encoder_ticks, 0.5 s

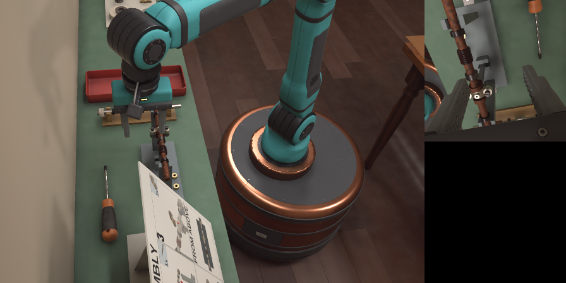R joints -22 5 86 0 89 122, 658 246 1041, 1 0 -100, 99 -16 1, 62. Camera 783 827 1684, -29 -59 -75, -93 36 8
1793,2099,3029,2049,3057,3431,62

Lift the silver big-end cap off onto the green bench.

1808,2044,3089,2049,3058,3424,62
